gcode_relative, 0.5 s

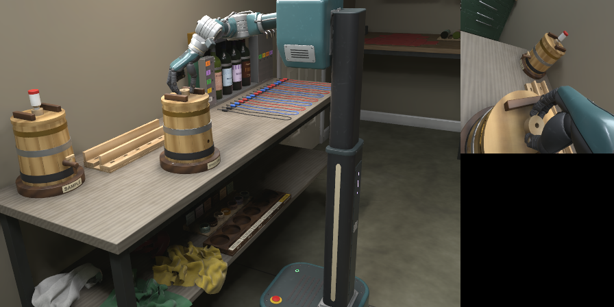R 400 253 268, 3 -4 -100, 72 69 -1, 28, tips 15 21 125, 24 63 126, 6 66 125, -10 43 56, -22 42 51. Base. Camera -562 1559 676, 48 -79 -37, -86 -50 -4

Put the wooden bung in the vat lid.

G91 G1 X0.4 Y-3.4 Z23.7 A2.2 B1.9 C-0.1 S41.6
M100 (thumb) 0.1 -8.9 0.7
M100 (index) -0.3 11.6 0.7
M100 (middle) 0.2 8.2 0.8
M100 (ring) 0.2 -1.1 1.6
M100 (little) -0.4 -0.5 2.0
